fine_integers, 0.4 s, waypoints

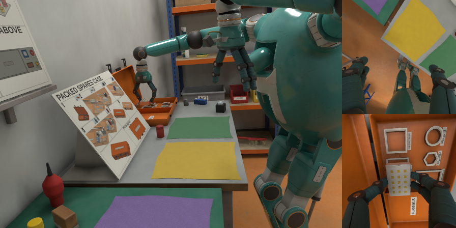R 592 -400 67, 0 1 -100, -96 27 1, 45, tips 0 -31 145, 12 31 146, -12 31 147. L 356 269 250, -1 0 -100, 33 -94 0, 126, tips 0 75 145, 12 -74 147, -12 -74 147. Base. Camera 601 974 400, -9 -95 -30, -99 13 -9
59156,-40004,6728,-18994,24980,162,4456,0,-3095,14529,1151,3072,14650,-1152,3070,14651,35635,26891,24978,-30966,-5273,116,12610,0,7514,14544,1152,-7407,14654,-1151,-7407,14654,0,0,0

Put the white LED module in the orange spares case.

59354,-40029,5528,-18965,24981,65,2928,0,-1430,14115,1152,1629,14342,-1151,1627,14343,35642,26881,25087,-30969,-5277,111,12610,0,7515,14544,1152,-7407,14654,-1151,-7407,14654,-16,-5,-4
